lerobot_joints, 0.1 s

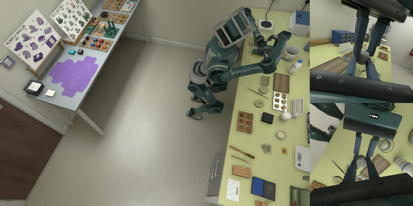R joints 122 -1 -98 78 -57 89 115, 401 85 1006, 1 0 -100, 63 78 1, 27. L joints 86 75 -98 135 -137 -6 -143, 401 85 976, 43 -90 -6, -90 -43 0, 24. Torso joints 268. Base. Camera -57 -1132 2184, -22 42 -88, 94 32 -8
{"right_j1.pos": 122.3, "right_j2.pos": -1.0, "right_j3.pos": -97.8, "right_j4.pos": 77.9, "right_j5.pos": -57.1, "right_j6.pos": 89.3, "right_j7.pos": 115.5, "right_grip.pos": 25, "left_j1.pos": 85.9, "left_j2.pos": 74.6, "left_j3.pos": -98.5, "left_j4.pos": 134.9, "left_j5.pos": -137.0, "left_j6.pos": -5.9, "left_j7.pos": -143.0, "left_grip.pos": 22, "t1.pos": 267.7, "forward.pos": 0.0, "left.pos": 0.0, "turn_left.pos": 0.0}

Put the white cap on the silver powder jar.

{"right_j1.pos": 124.8, "right_j2.pos": -1.4, "right_j3.pos": -100.9, "right_j4.pos": 78.2, "right_j5.pos": -54.1, "right_j6.pos": 86.9, "right_j7.pos": 136.4, "right_grip.pos": 0, "left_j1.pos": 85.9, "left_j2.pos": 74.6, "left_j3.pos": -98.5, "left_j4.pos": 134.8, "left_j5.pos": -137.0, "left_j6.pos": -5.9, "left_j7.pos": -143.0, "left_grip.pos": 0, "t1.pos": 267.7, "forward.pos": 0.1, "left.pos": 0.2, "turn_left.pos": 0.0}
